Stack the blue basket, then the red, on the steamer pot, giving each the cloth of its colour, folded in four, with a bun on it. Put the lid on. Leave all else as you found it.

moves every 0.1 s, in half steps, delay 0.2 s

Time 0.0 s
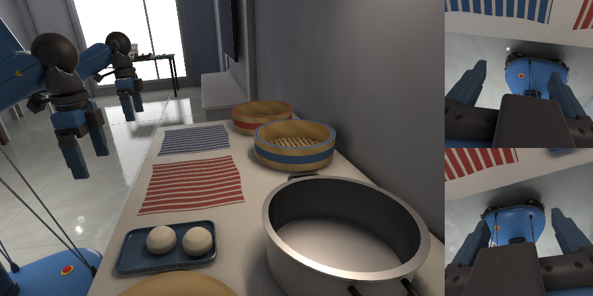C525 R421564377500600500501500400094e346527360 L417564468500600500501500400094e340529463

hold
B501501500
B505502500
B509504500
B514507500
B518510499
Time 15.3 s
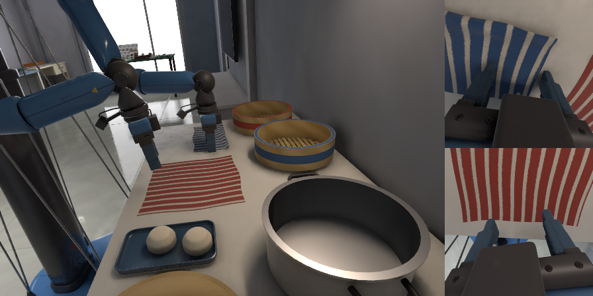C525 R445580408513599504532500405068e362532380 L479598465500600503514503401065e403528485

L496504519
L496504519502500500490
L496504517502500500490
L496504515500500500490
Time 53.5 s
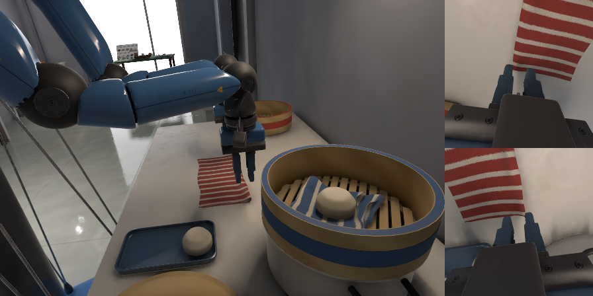C525 R503580381500600500600500502020e431520346 L498583435500600500402500480027e418528433

R461444424500568500540 L483500411500430500509
R458462417504570498540 L483502411498430500500
R455480413505568493538 L483502413498430500508
R453498409503568496500 L483502413498430500500
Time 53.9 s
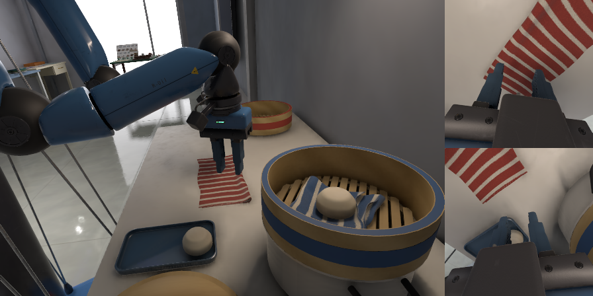C525 R495568365502600501589498454044e421527337 L494583416500600500425500434045e415529428

R451514409500568500500 L483502411500430500508
R453532413499568506500 L483502411500430500500
R460548422499566510500 L485502413498430500507
R468552435499558508500 L486502417498432500500
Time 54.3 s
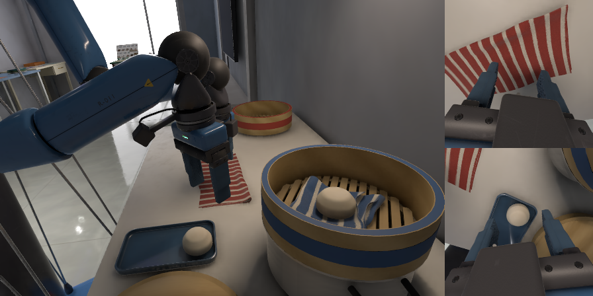C525 R484571346504600501555499416067e407531329 L491583397500600501469501405061e415528423

R474544449498548504500 L487502425498440500500
R484524472498528500500 L490500455498464500500
R493508491 L496498486
L498500500500498500500
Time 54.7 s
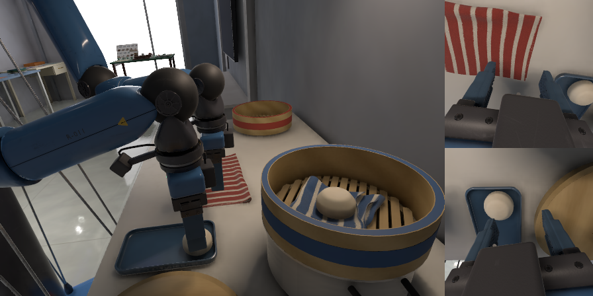C525 R479580335500600500522500403067e400532326 L488584382500600500509500400068e417527418

L500500502
hold
L502504502
L511524507504498502500
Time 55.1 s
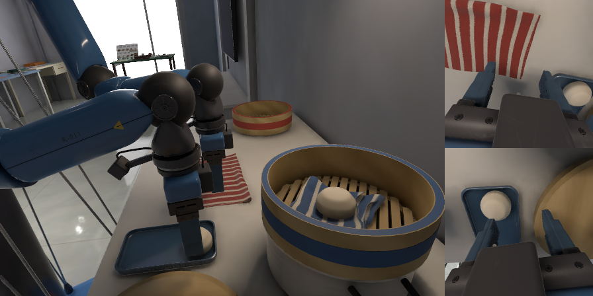C525 R479580335500600500522500403067e400532326 L488584382500600500511500401068e417527418

L520546512506496501500
L517554510506498499500
L509552505
L502540502
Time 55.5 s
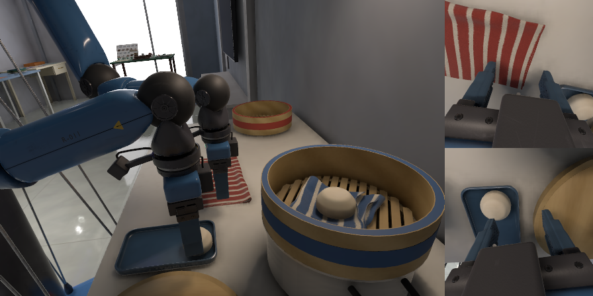C525 R479580335500600500522500403067e400532326 L491592384499600504512504401068e420526417

L500524502500500500489
L499512506
L499506510500500500478
L498506516
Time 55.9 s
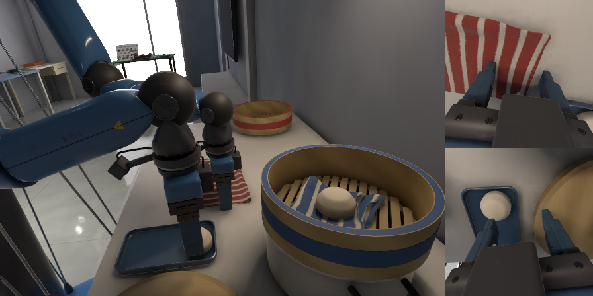C525 R479580335500600500523500403067e400532326 L491598384500600504512504401064e421525417

L496506519502500500485
L496504519
L496504519502498502490
L496504519502500502490
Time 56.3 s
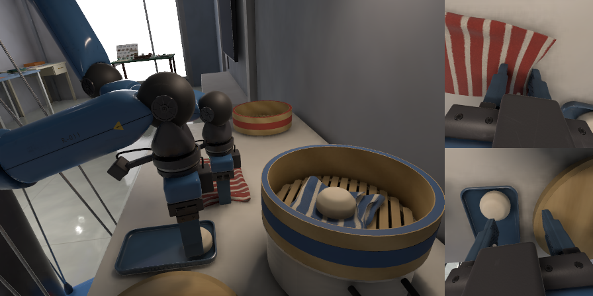C525 R479580335500600500523500403067e400532326 L491598387500600503512503401034e420526418

L496504515502500500490
L496504515502500500490
L495504513500500500493
L496504515500500500493
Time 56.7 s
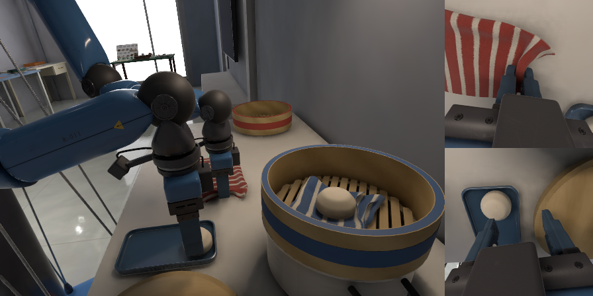C525 R479580335500600500523500403067e400532326 L491598390500600504512504401014e419526419

L496504515500500500494
L497504510500500502494
L497504506500500502495
L498496504
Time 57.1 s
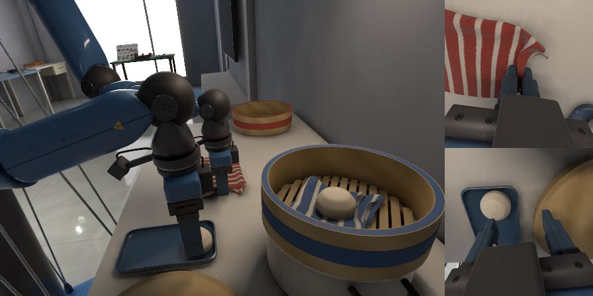C525 R479580335500600500523500403067e400532326 L491598392500600504512504401011e418527420

L497484506500500500500
L496458519496500498500
L496438533492500499500
L494436547484500500500
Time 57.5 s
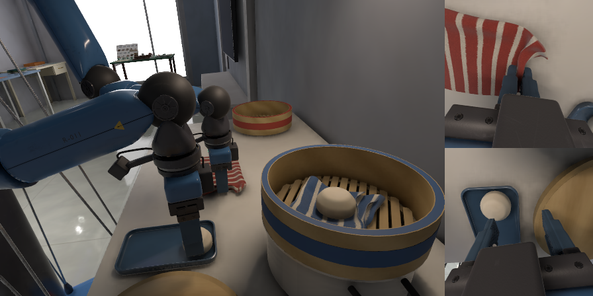C525 R479580335500600500523500403067e400532326 L490594394500600503512503401010e416528422

L491446561476500499500
L491460574469500496500
L490476580463500496500
L490498584459500495500
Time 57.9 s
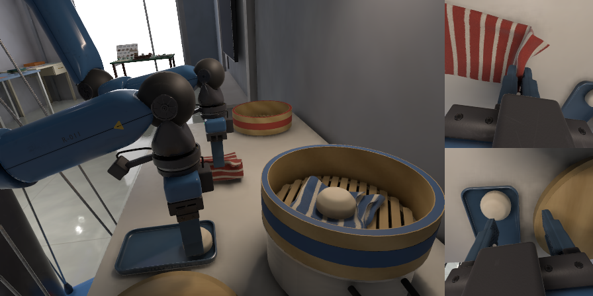C525 R479580335500600500523500403067e400532326 L489582407502599485512485402009e409530429

L490516582457500495500
L491534572459500495500
L493542559461500495500
L494546551465500496500
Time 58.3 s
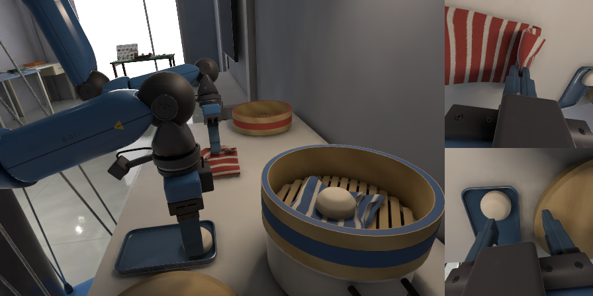C525 R479580335500600500523500403067e400532326 L486585424505589455511454412004e405531436

L495542545469500496500
L497526527482498498500
L499508508
hold
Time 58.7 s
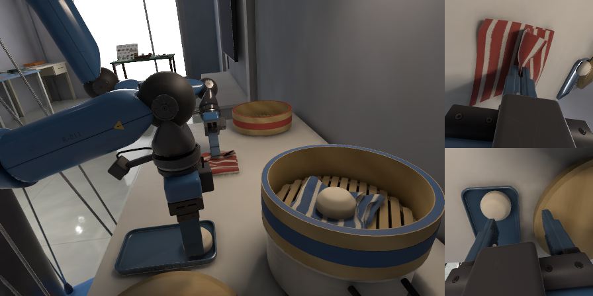C525 R479580335500600500523500403067e400532326 L485593433508576436510435424004e409530441

hold
hold
L500500502500500500518
hold
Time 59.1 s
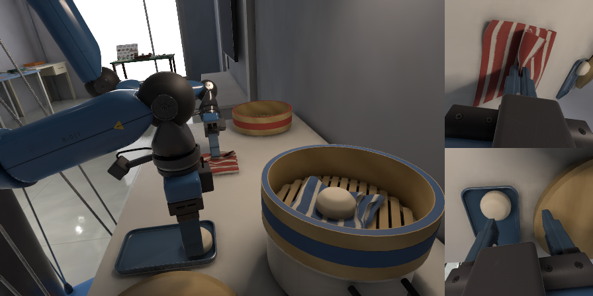C525 R479580335500600500523500403067e400532326 L485593433508577436510436424004e409530441

L500500502
hold
hold
L498500502504502500500
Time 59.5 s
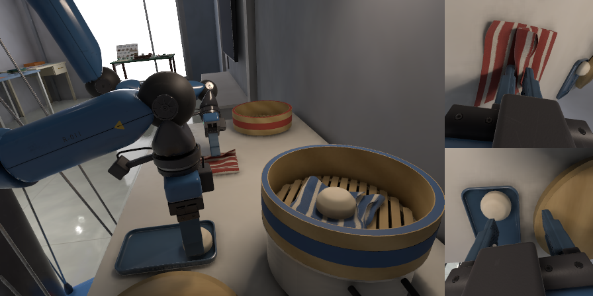C525 R479580335500600500523500403067e400532326 L485593434508577436510436424022e409530441

L497504508529502503500
L496506519553500508500
L497506525563500508500
L497502529563500506500
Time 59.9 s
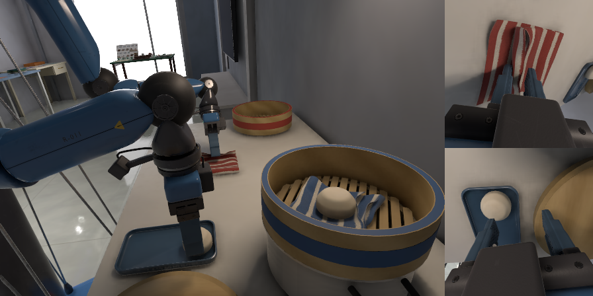C525 R479580335500600500523500403067e400532326 L485594436505588453511453412022e406531439

L496496535559500507500
L495486541551500506500
L496462537531500502500
L496444521510500501517
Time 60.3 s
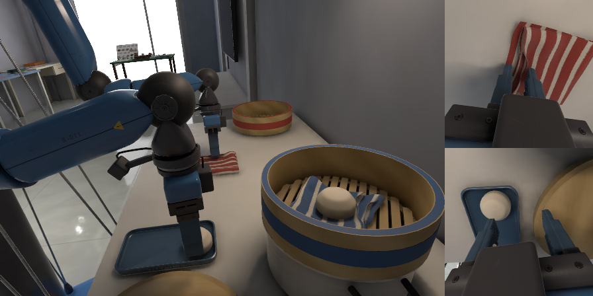C525 R479580335500600500523500403067e400532326 L484593443500600495512495401022e405531435

L499454476
L501476429500500502534
L503490405
L504496401500500500540
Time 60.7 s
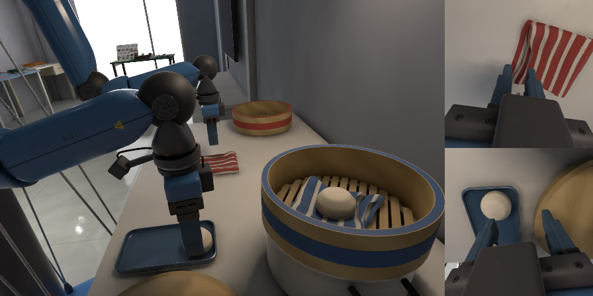C525 R479580335500600500523499403067e400532326 L484584439500600500512500401022e404531434

L503500409498500500532
L501500425
L501500458
L500500486
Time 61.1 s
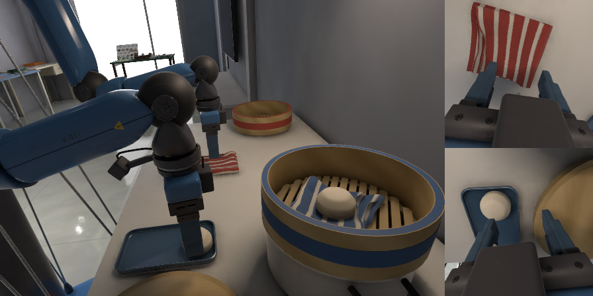C525 R479580335500600500523500403067e400532326 L485584419500600501512501401068e406531430

hold
hold
L503526506506508499500
L505550509512514501500
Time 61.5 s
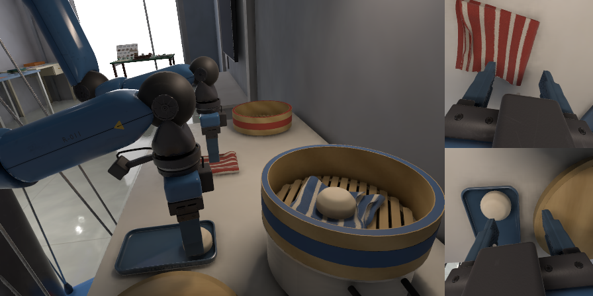C525 R479580335500600500523500403067e400532326 L485584418500600500512500401068e406531430

L503556508510510501500
L500550504506504499500
L500538502
L500524502500500500489
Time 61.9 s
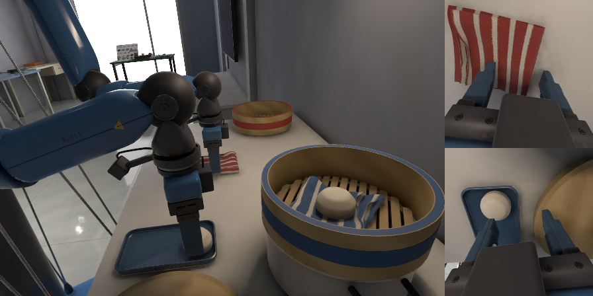C525 R479580335500600500523500403067e400532326 L485595419499600507505507400068e407531429

L499512506502500500500
L499506510504500500477
L500506516
L498506520506500501490
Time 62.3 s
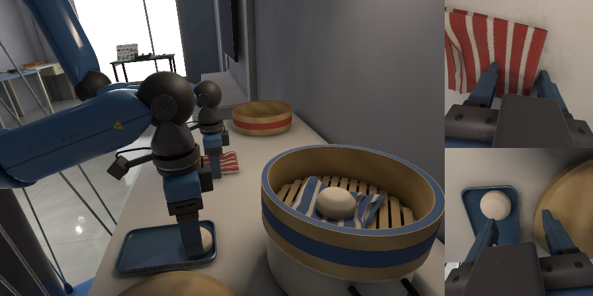C525 R479580335500600500522500403067e400532326 L485598419500600507505507400046e407531429

L499506522506500501490
L498506520506500501490
L498506520508498499490
L496506521508498499490
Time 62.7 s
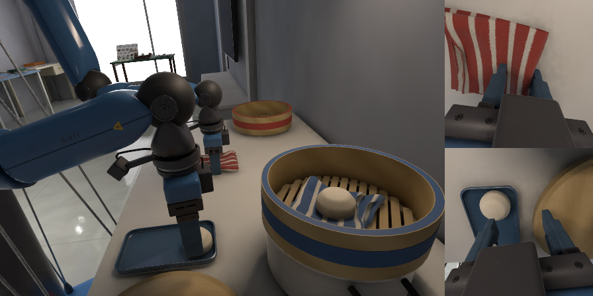C525 R479580335500600500522500403067e400532326 L486598422499600509504509401037e407531430

L496506521506500501500
L498506520506500501490
L498506520508500501490
L498506518508500501490
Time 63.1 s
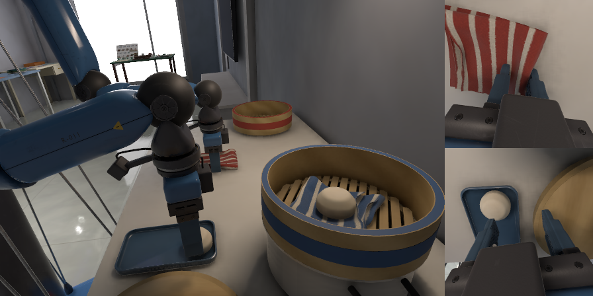C525 R479580335500600500523500403067e400532326 L485598425499599512505512401023e407531430

L498506514506500499490
L499504508502500500493
L499496506500500500495
L499482506496500500495
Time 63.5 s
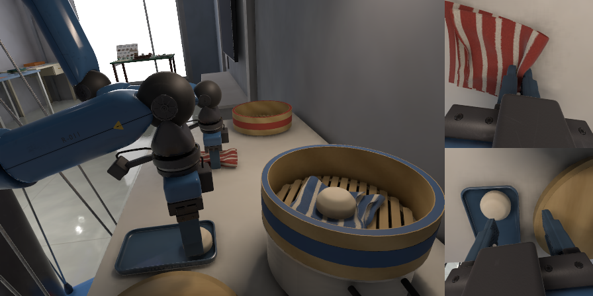C525 R479580335500600500523500403067e400532326 L485598427500599515505515401009e407531430

L500456514488500499500
R500500502 L499432522482502498500
R498500514 L497416525483514494500
R495500529 L499408524489528489500
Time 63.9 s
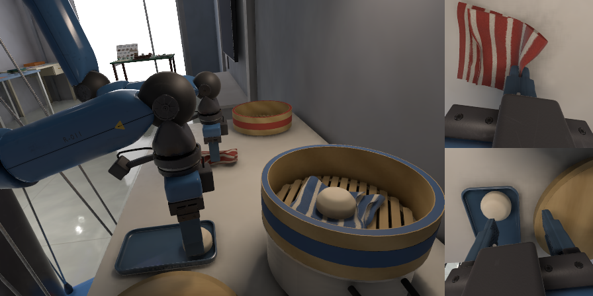C525 R479580335500600500523500403067e400532326 L485589431500600507505507400003e405531432

R495502545 L501402526498546484500
R494502553 L506402530506558479500
R496500535 L516416546510556481500
L528434567512548486500
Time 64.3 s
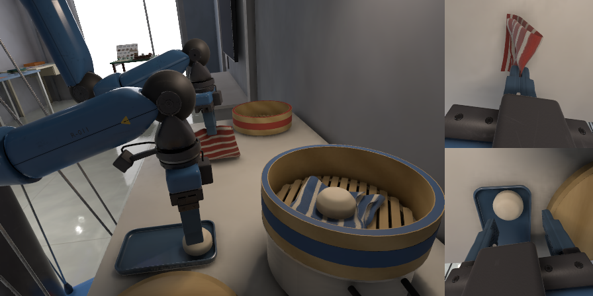C525 R478580344500600499523499403067e401532327 L485568436513599502474505404003e401532433

L540456584517538490500
L548476593517532494500
L548484599518530496500
L548484599518528496500
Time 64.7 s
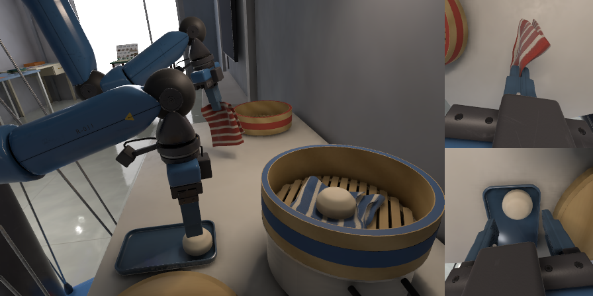C525 R478580345500600500522500403067e401532327 L493558454522597506446518417003e407531436

L548484597517528494500
L548484597517528494500
L548484597517528494500
L550486599517528494500
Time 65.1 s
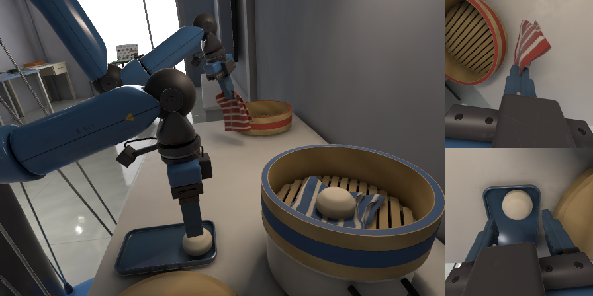C525 R478580345500600500523500403067e401532327 L504554475528595513431529434003e417528443

L554490594517528494500
L559494590517526494500
L570506580513518494500
L583518569509508493500
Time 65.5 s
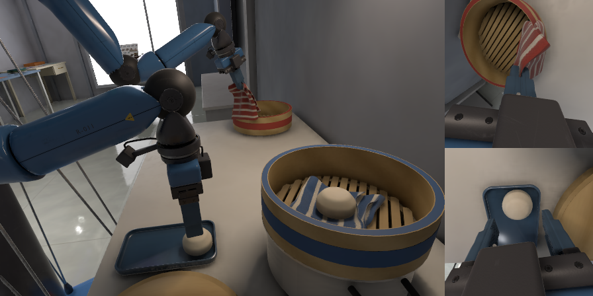C525 R478580345500600500523500403067e401532327 L515552496535592518420539454003e427522452

L589528556505502493500
L590532547503498494500
L585530540503498494500
L571524534503500494500
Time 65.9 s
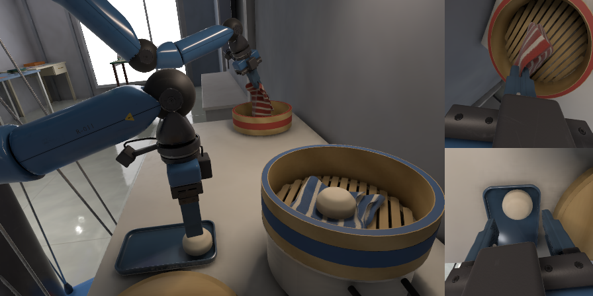C525 R478580345500600500523500403067e401532327 L534558510539590520420544458003e441511460

L540514517
R498500500 L514504502
hold
hold
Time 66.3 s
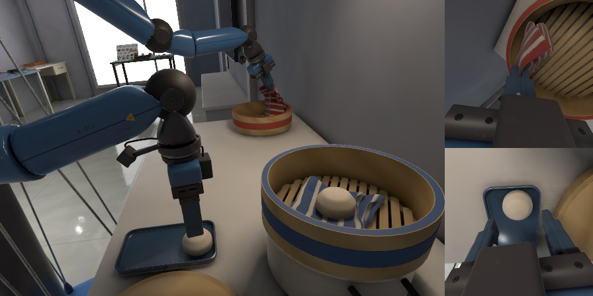C525 R478580345500600500523500403067e401532327 L543562515541589521421546459003e449502465

hold
L500500500500500498500
hold
hold
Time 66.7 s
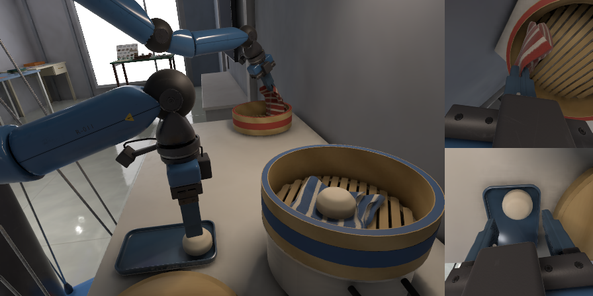C525 R478580345500600500523500403067e401532327 L543562514542588522422547459003e449502464

hold
hold
hold
hold
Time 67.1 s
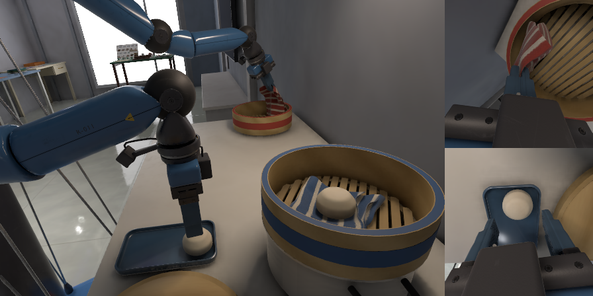C525 R478580345500600500523500403067e401532327 L543562515542588521422547459003e449502465

hold
hold
hold
hold
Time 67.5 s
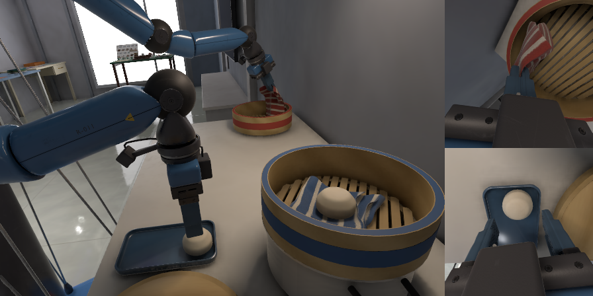C525 R478580345500600500523500403067e401532327 L543562515542588521422547459003e449502464

hold
hold
hold
hold
hold
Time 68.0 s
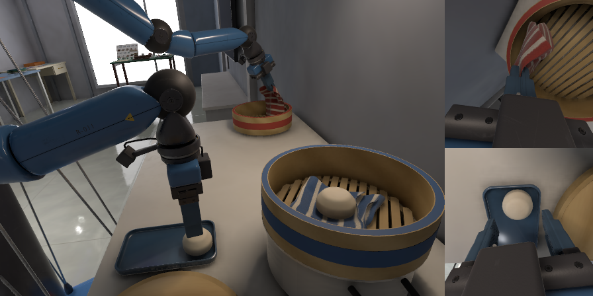C525 R478580345500600500523500403067e401532327 L543562515542588521422547459003e449502464

hold
L506526503505500491500
L511552505510500483500
L498564498
L478564489502500498500
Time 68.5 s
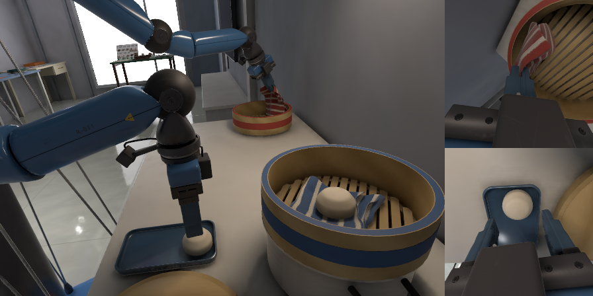C525 R478580345500600500523500403067e401532327 L544566515545586524424551460003e447504464

L463558480497500506500
L455552475492500513500
L453544476492500515500
L453544476492500517500
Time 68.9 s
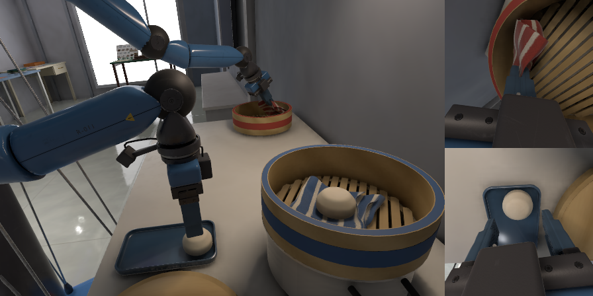C525 R478580345500600500523500403067e401532327 L539579512545586523424551460003e444507462

L457542477492500517500
L461538481492500515519
L474524487495500509500
L489508495
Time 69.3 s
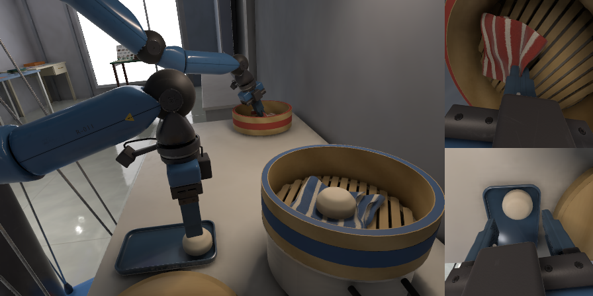C525 R478580345500600500523500403067e401532327 L530588507534592518418539457003e442510461

hold
hold
hold
hold
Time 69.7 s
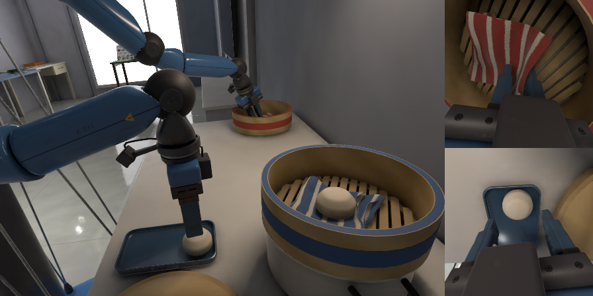C525 R478580345500600500523500403067e401532327 L527590506532593517417536457022e441510461

L483504492495500511500
L466506482490500519500
L459500479487500524500
L461490479487500526500
L472460485489500522500
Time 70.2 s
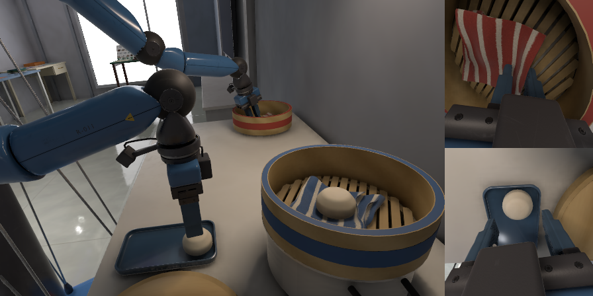C525 R478580345500600500523500403067e401532327 L523591503523597512414526455022e442510461

L478434489490500517505
L470424486492500517500
L457428479492500517512
L448452474494500513500
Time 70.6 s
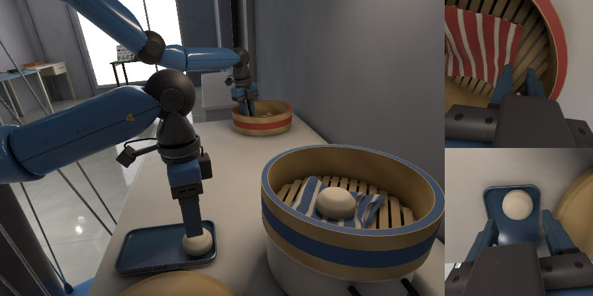C525 R478580345500600500523500403067e401532327 L516581500508600504412509454022e441511460

L446478472495500509500
L466494482
L487500494
hold
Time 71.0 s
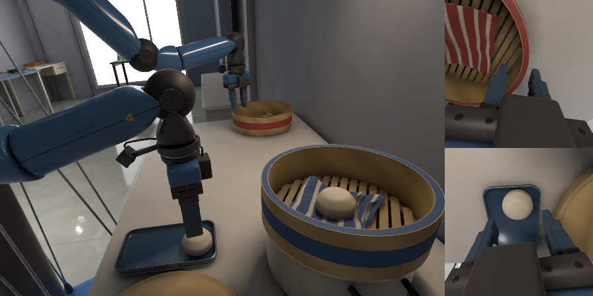C525 R478580345500600500523500403067e401532327 L506573495500600500411500454034e435516457

hold
L500522502
L500542502
L500550502
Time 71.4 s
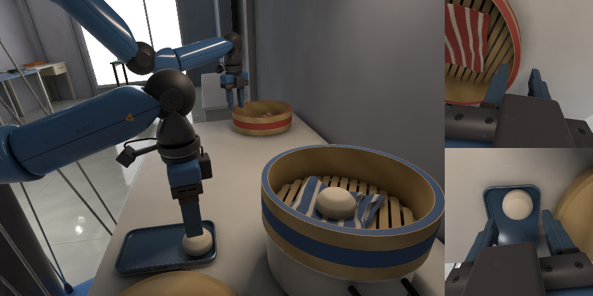C525 R478580345500600500523500403067e401532327 L506573495500600500411500454034e435516457

L502550502
L500548500
L500542500
L500526500
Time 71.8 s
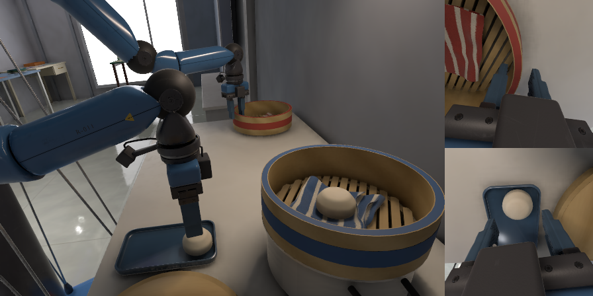C525 R478580345500600500523500403067e401532327 L506585495499600500411499454034e436515458

hold
hold
L500498500500500500466
L500500500
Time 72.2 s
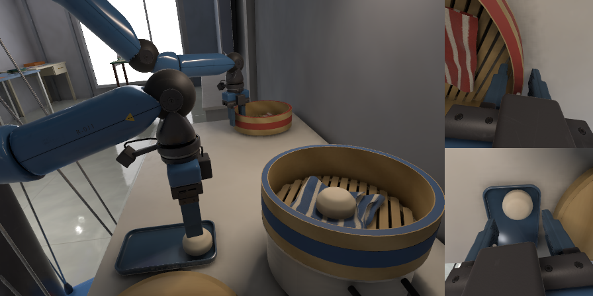C525 R478580345500600500523500403067e401532327 L506589495500600500411500454034e436515458

hold
hold
hold
hold
L498500498500500500500
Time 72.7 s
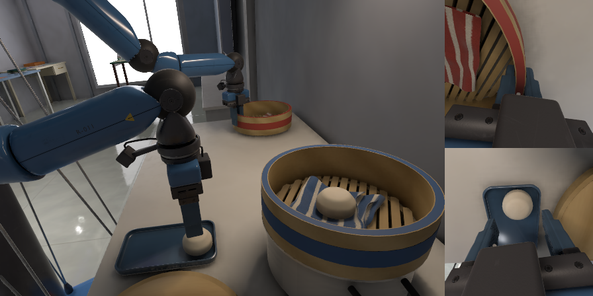C525 R478580345500600500523500403067e401532327 L506589495500600500411500453014e437515458

hold
hold
hold
L501470492
L504444479500502500500
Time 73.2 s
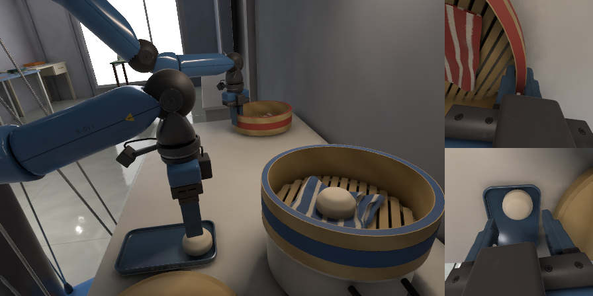C525 R478580345500600500523500403067e401532327 L506589495500600500412500453014e436515458

L514436452502508498500
L519442421502512498500
L519448407500512498500
L521454405500512498500
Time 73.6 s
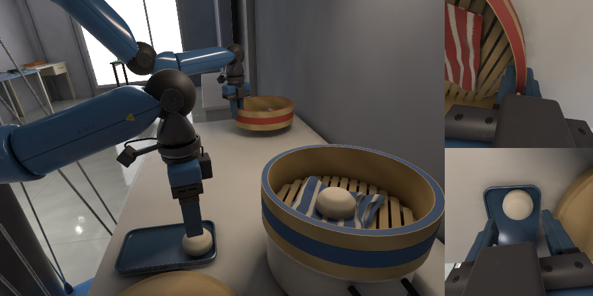C525 R478580346500600500523499403067e401532327 L507579487499600500410499457014e435518453

L521458405500514498500
L521458405500514498500
L521456405500512498500
L518456403500512498500
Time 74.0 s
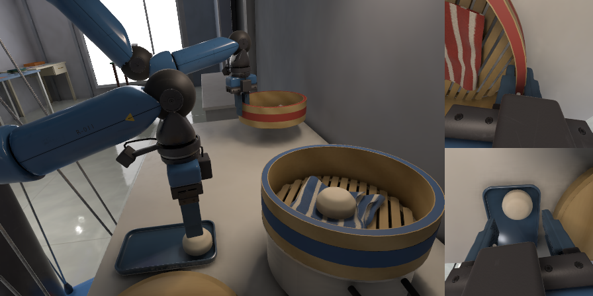C525 R478580345500600500523500403067e401532327 L511570466499600500406499466014e435519444

L516456403500514496500
L512456402499514492500
L508456402500512486500
L507456405500512480500
